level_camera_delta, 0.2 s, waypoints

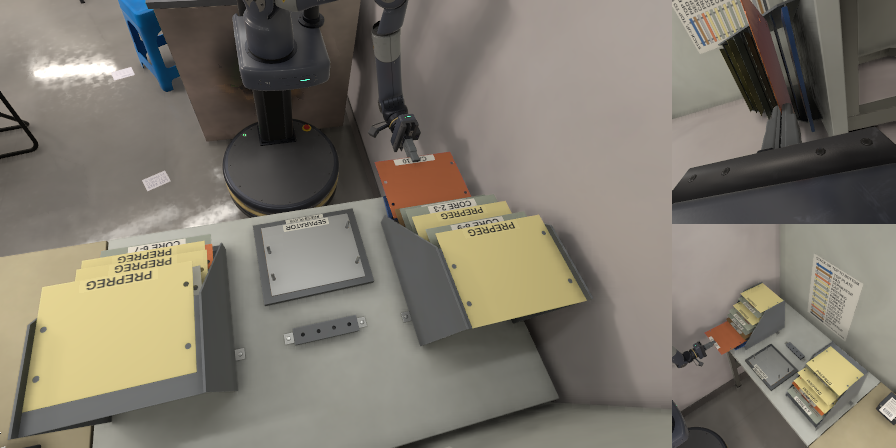R 284 730 585, 23 0 -97, 0 100 0, 0. Base. Camera 798, 7 89 45, 100 -8 0

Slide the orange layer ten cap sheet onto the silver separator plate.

R447498554500501501501
